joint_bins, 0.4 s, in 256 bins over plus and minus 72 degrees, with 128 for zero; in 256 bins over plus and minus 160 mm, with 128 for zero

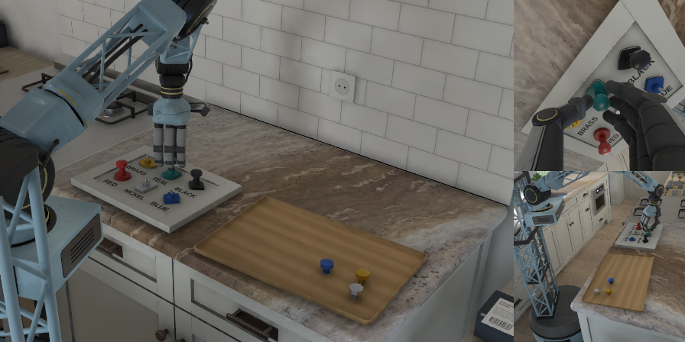R joints 24 63 41 83 -44 60 -167, 799 9 986, -13 -2 -99, -95 -27 13, 27, tips 0 -23 176, 30 18 176, 0 27 179, -30 18 176. Torso joints 680. Camera -864 -718 1913, 85 24 -47, 29 -96 2

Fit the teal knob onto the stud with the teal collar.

128 123 124 135 130 115 151 20 128 128 128 128 128 128 128 128 128 128 128 128 128
